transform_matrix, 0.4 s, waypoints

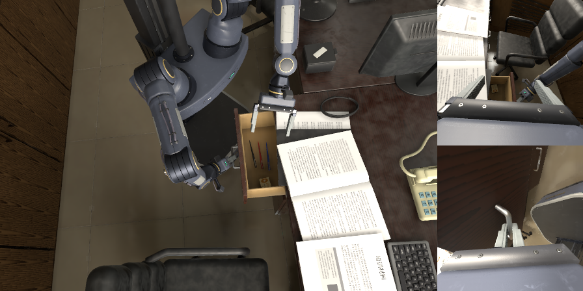R 353 -163 80, 7 80 -60, -49 -50 -72, 10. L 476 -85 444, 33 -68 -66, -79 -58 21, 110. Camera 675 -462 1438, -28 21 -94, 76 65 -8
right matrix: 0.869 -0.489 0.073 0.353 -0.346 -0.496 0.796 -0.163 -0.353 -0.718 -0.600 0.080; gripper: 0.010
left matrix: 0.517 -0.792 0.325 0.476 -0.452 -0.575 -0.682 -0.085 0.727 0.206 -0.655 0.444; gripper: 0.110

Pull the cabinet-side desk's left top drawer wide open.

right matrix: 0.866 -0.496 0.068 0.264 -0.349 -0.502 0.792 -0.255 -0.358 -0.709 -0.607 0.077; gripper: 0.000
left matrix: 0.585 -0.686 0.433 0.394 -0.460 -0.720 -0.519 -0.083 0.668 0.104 -0.737 0.353
